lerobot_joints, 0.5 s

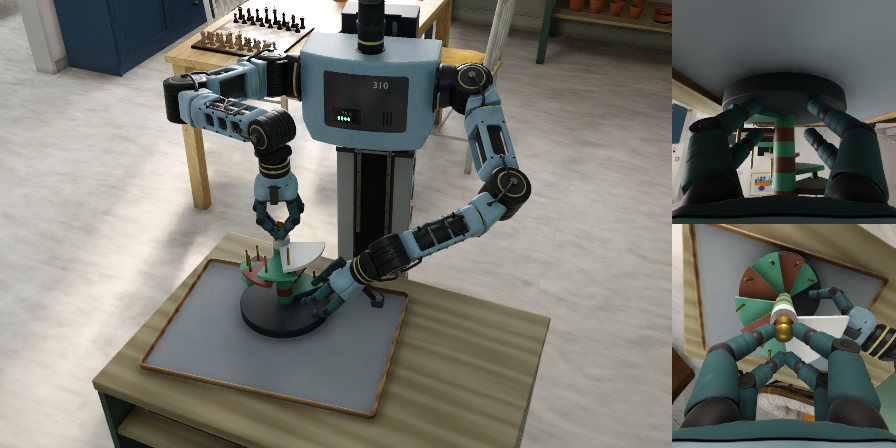R joints 100 30 -87 88 98 -98 -42, 499 -109 1037, 0 1 -100, -18 98 1, 13, tips 18 -15 129, 19 15 131, -19 6 130, -19 -3 131. L joints 58 26 -72 79 100 -60 -150, 492 -37 856, -9 -70 -71, 99 -13 0, 48, tips 19 32 131, 19 -32 131, -19 -32 131, -19 32 131. Torso joints 678. Base. Camera 1602 237 1889, -79 -16 -59, -20 98 -1
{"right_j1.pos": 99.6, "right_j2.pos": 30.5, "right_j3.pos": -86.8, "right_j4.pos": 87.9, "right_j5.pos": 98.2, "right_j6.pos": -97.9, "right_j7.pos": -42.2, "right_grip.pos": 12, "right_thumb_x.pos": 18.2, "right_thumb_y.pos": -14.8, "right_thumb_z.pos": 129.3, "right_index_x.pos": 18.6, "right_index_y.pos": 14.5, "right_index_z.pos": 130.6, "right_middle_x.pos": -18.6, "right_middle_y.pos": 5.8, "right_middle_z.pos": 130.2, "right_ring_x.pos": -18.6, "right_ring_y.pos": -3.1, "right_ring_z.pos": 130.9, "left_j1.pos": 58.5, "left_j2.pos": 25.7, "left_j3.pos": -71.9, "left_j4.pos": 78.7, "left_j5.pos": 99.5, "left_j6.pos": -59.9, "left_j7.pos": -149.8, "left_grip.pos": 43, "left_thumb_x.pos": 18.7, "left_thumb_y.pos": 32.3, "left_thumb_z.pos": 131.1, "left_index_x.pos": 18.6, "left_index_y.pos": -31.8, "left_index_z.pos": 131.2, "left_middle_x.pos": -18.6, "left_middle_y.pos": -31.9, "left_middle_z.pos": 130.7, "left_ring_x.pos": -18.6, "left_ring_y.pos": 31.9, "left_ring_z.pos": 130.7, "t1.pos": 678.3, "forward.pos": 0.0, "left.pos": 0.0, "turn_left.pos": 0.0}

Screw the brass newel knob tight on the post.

{"right_j1.pos": 101.5, "right_j2.pos": 34.5, "right_j3.pos": -89.3, "right_j4.pos": 91.3, "right_j5.pos": 99.8, "right_j6.pos": -96.8, "right_j7.pos": 27.2, "right_grip.pos": 0, "right_thumb_x.pos": 18.9, "right_thumb_y.pos": 13.6, "right_thumb_z.pos": 111.6, "right_index_x.pos": 18.6, "right_index_y.pos": -28.8, "right_index_z.pos": 95.9, "right_middle_x.pos": -18.6, "right_middle_y.pos": -34.1, "right_middle_z.pos": 93.0, "right_ring_x.pos": -18.6, "right_ring_y.pos": 38.1, "right_ring_z.pos": 90.4, "left_j1.pos": 57.9, "left_j2.pos": 25.4, "left_j3.pos": -72.2, "left_j4.pos": 78.2, "left_j5.pos": 99.1, "left_j6.pos": -59.0, "left_j7.pos": -150.5, "left_grip.pos": 40, "left_thumb_x.pos": 18.4, "left_thumb_y.pos": 32.2, "left_thumb_z.pos": 131.5, "left_index_x.pos": 18.6, "left_index_y.pos": -29.3, "left_index_z.pos": 131.4, "left_middle_x.pos": -18.6, "left_middle_y.pos": -31.6, "left_middle_z.pos": 130.8, "left_ring_x.pos": -18.6, "left_ring_y.pos": 31.6, "left_ring_z.pos": 130.8, "t1.pos": 678.3, "forward.pos": 0.1, "left.pos": 0.0, "turn_left.pos": 0.0}
